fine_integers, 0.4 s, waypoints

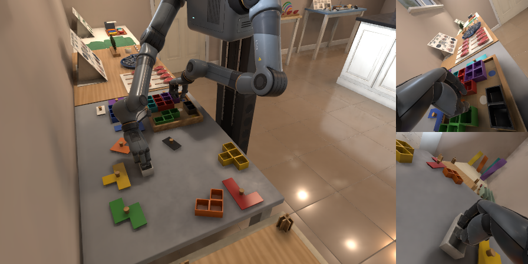R 551 138 31, 2 8 -100, 21 97 8, 0, tips 17 39 123, 24 55 124, 6 54 124, -13 42 57. L 221 -89 111, 9 -8 -99, -16 98 -10, 16, tips 17 -30 123, 25 -63 125, 6 -63 125, -13 -40 67. Base. Camera 801 772 674, -50 -62 -61, -77 63 0
55114,13836,3113,3329,31116,1227,0,1668,3854,12294,2422,5515,12448,560,5426,12404,-1346,4183,5697,22138,-8850,11139,-2527,30411,-1378,1587,1652,-3038,12341,2492,-6266,12483,560,-6285,12482,-1311,-4027,6651,0,0,0

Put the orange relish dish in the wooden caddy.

55145,13750,4784,3330,31120,1230,0,2157,6919,10808,2317,3872,11689,560,3998,11621,-1322,4104,5739,26774,1903,10990,-9120,29037,-972,1598,1662,-2978,12293,2538,-6254,12485,560,-6277,12484,-1335,-4065,6618,22,2,-6
